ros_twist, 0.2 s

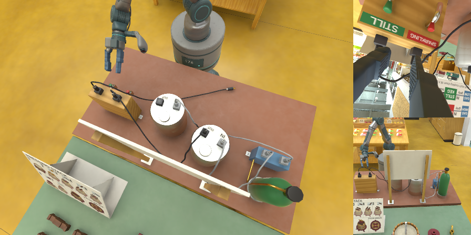R 476 -311 262, 87 5 -48, -4 100 2, 38. Base. Camera 889 150 980, -31 -16 -94, -23 97 -9

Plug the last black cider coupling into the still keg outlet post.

twist: {linear: {x: -0.095, y: 0.198, z: -0.062}, angular: {x: 0.07, y: 0.13, z: 0.60}}
gripper: {position: 0.038}
cmd_vel: {linear: {x: 0.000, y: 0.000}, angular: {z: 0.00}}
